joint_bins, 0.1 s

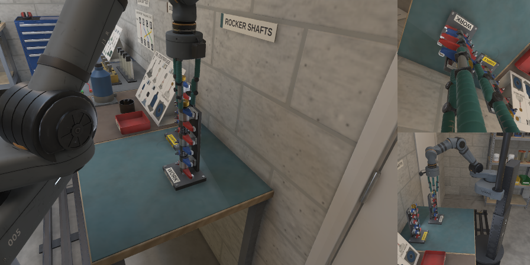R joints -28 -38 33 77 -23 82 119, 371 454 299, 0 0 -100, -97 -23 0, 40. Torso joints 869. Base. Camera 428 -250 608, -1 86 -51, 100 3 3

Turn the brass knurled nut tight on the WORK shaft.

128 128 128 128 128 128 128 100 128 128 128 128
